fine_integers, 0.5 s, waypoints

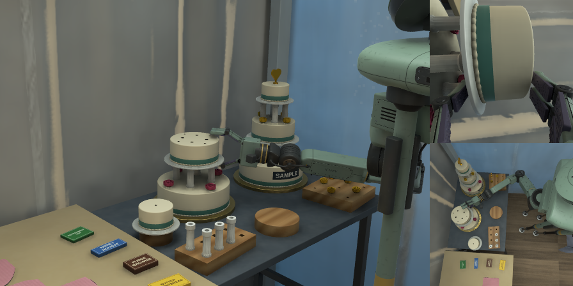R 785 182 190, 61 79 9, -3 -9 100, 88. Base. Camera -648 1083 727, 81 -51 -30, -53 -85 2
78481,18248,19027,6363,17482,19357,8799,0,0,0

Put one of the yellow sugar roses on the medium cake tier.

73417,11645,18168,6555,17604,19211,8797,-2,-5,0
